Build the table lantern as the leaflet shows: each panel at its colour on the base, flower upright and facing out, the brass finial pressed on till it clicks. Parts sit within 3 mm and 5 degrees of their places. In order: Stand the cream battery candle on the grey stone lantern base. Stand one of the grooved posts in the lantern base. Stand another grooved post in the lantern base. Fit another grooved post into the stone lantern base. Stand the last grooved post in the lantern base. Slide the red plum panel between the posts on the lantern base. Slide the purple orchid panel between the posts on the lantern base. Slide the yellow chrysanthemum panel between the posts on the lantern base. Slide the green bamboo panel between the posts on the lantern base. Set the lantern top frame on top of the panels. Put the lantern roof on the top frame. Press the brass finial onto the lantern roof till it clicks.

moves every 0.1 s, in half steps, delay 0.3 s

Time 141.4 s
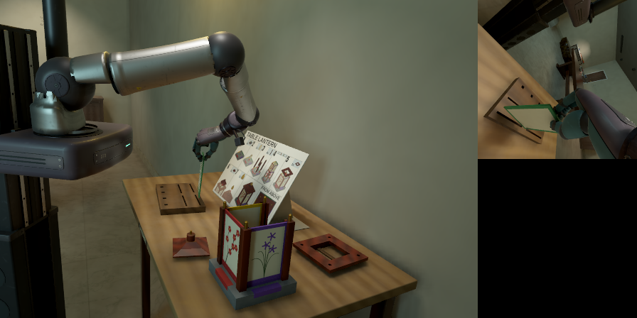C515 R472573530483586547402489484000t515539624i524554625m506553625r490541558l479541553e488489441

R557450411500576500500
R556456413500576500500r500501499e437432388
R554460413498574499500
R551460417499574497500
R549460417499574497500
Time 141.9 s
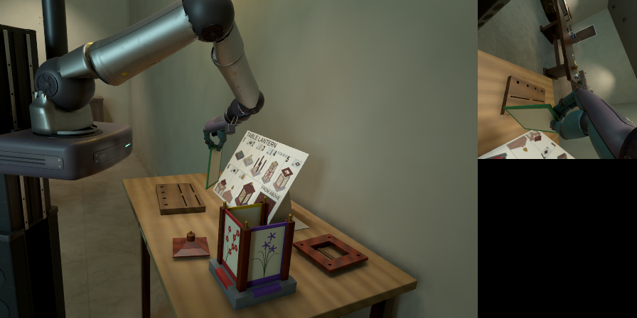C515 R483561515506586550405490528000t515539624i524554625m506553625r490542557l478542551e482473413

R548462419501576498500
R546462418500576500500
R545462420500576500500
R543462419498574499500
R542462420498574499500
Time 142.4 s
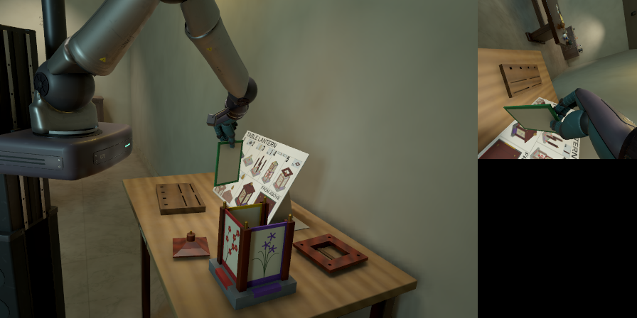C515 R496552497532586539434491575000t515539624i524554625m506553625r490542556l478542551e467461395

R540464419498574499500
R540462419498576499500
R541462418498576499500
R540462416498576499500
R539462414498576499500
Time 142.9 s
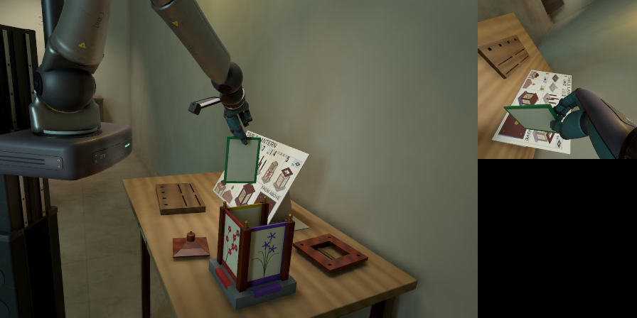C515 R505546482546587520474491596000t515539624i524554625m506553625r490542556l478542551e451450387

R538460411498576499500
R538460408498576499500
R538458404498576499500
R537460403497574501500
R539462399497572501500e443454622
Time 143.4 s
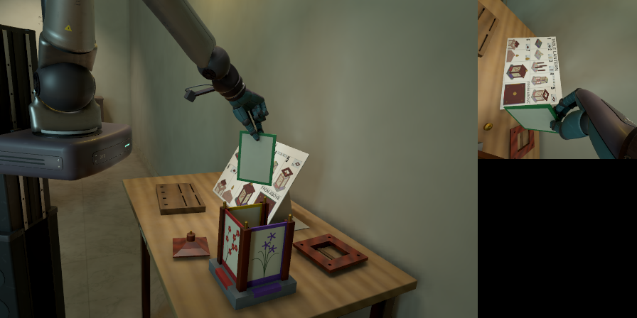C515 R514538463549587491530492595000t515539624i524554625m506553625r490542556l478542551e436438393

R539464399498568499500e460468611
R539476399499564497500e483484577
R538494401498558499500e512496538
R529518419500550500500e537508504
R520540444499540502500e553516483
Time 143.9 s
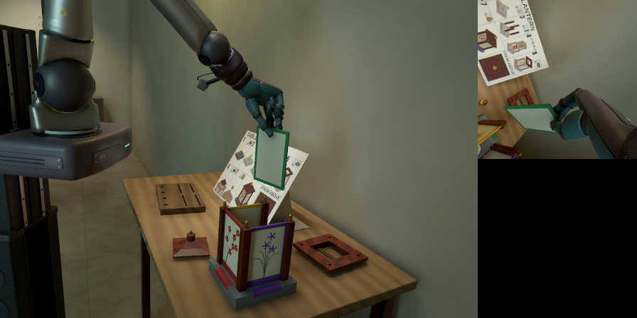C515 R522532443538587468572494569000t515539624i524554625m506553625r490542556l478542551e424427414

R510540469500526500500
R503528488
hold
hold
hold
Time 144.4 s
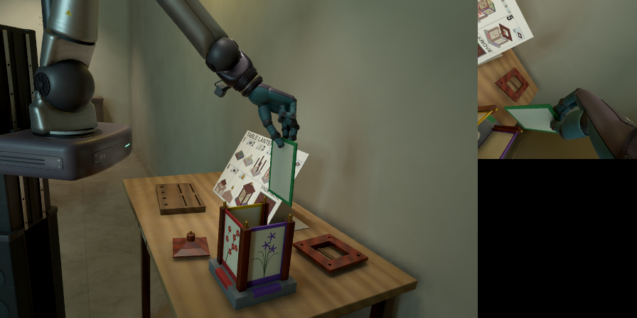C515 R526535431528587459588494547000t515539624i524554625m506553625r490542556l478542551e429428417

hold
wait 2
R497498498498498503500m500493497r500501500
R497498498496494507500
R498500499
R498506499
